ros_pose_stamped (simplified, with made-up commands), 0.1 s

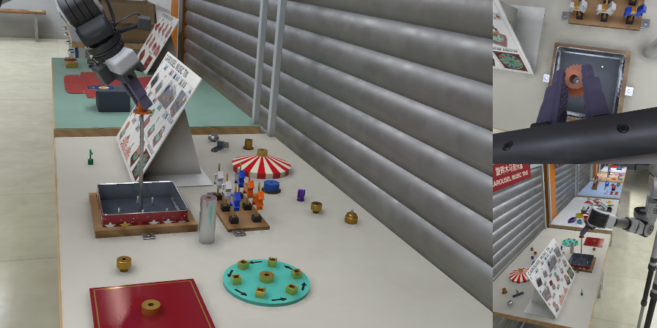R 633 -68 246, 53 20 -82, 36 -93 0, 17. Base. Camera 483 -1223 509, 29 90 -31, 96 -29 7
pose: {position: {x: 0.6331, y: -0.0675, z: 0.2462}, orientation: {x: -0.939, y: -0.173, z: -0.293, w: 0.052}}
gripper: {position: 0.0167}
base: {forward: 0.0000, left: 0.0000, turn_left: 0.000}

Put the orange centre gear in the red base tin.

pose: {position: {x: 0.6332, y: -0.0675, z: 0.2331}, orientation: {x: -0.939, y: -0.173, z: -0.293, w: 0.052}}
gripper: {position: 0.0000}
base: {forward: -0.0001, left: 0.0002, turn_left: 0.000}
